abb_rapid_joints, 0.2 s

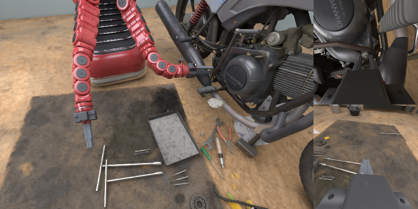R joints -54 16 30 -3 106 -4 -72, 800 -218 204, 84 -9 -53, -10 -99 0, 0. L joints -48 11 23 2 -54 -24 27, 592 478 268, 21 98 -2, -10 0 -99, 22. Torso joints 106. Camera 1141 -82 794, -59 26 -77, 35 93 4
T_ROB_R: MoveAbsJ [-54.3,15.9,30.2,-2.5,106.1,-4.4,-71.6], vmax, fine, tool0;
T_ROB_R: g_MoveTo 0.0;
T_ROB_L: MoveAbsJ [-48.3,10.7,23.3,1.8,-54.1,-23.8,26.7], vmax, fine, tool0;
T_ROB_L: g_MoveTo 21.9;
Set_torso [106.1];

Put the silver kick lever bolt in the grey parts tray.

T_ROB_R: g_MoveTo 0.2;
T_ROB_L: MoveAbsJ [-59.5,10.8,26.4,-0.8,-49.0,-23.3,28.7], vmax, fine, tool0;
T_ROB_L: g_MoveTo 0.0;
